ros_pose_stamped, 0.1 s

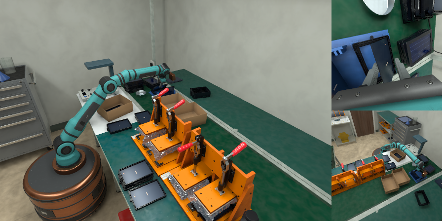R 1044 198 105, 0 46 -89, -1 89 46, 45. Base. Camera 168 -1445 967, 42 73 -54, 86 -51 -1
pose: {position: {x: 1.0445, y: 0.1985, z: 0.1053}, orientation: {x: -0.007, y: 0.971, z: 0.239, w: 0.001}}
gripper: {position: 0.0446}
base: {forward: 0.0000, left: 0.0000, turn_left: 0.000}

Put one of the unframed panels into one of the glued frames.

pose: {position: {x: 1.0453, y: 0.1883, z: 0.0912}, orientation: {x: -0.007, y: 0.981, z: 0.195, w: 0.000}}
